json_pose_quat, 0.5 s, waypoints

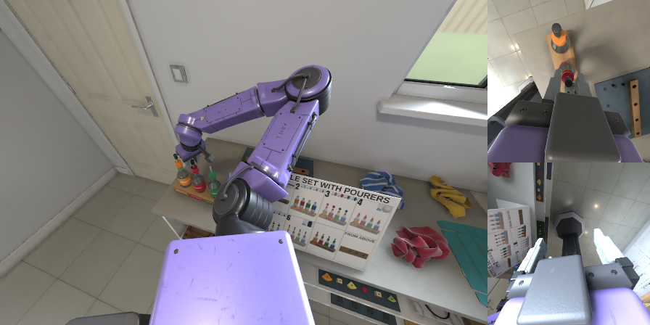R 483 -73 433, 0 0 -100, 0 -100 0, 94. L -114 567 226, -22 26 -94, 76 64 0, 30. Base. Head 85 46. Camera 57 81 703, 6 69 -72, 100 -9 0
{"right": {"position": [0.483, -0.073, 0.433], "rotation": [0.000, -1.000, 0.001, 0.000], "gripper": 0.094}, "left": {"position": [-0.114, 0.567, 0.226], "rotation": [0.159, -0.416, -0.893, -0.072], "gripper": 0.030}, "base": [0.000, 0.000, 0.000], "head": [1.483, 0.798]}

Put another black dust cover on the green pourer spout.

{"left": {"position": [-0.110, 0.569, 0.266], "rotation": [0.154, -0.412, -0.895, -0.072]}, "head": [1.481, 0.798]}
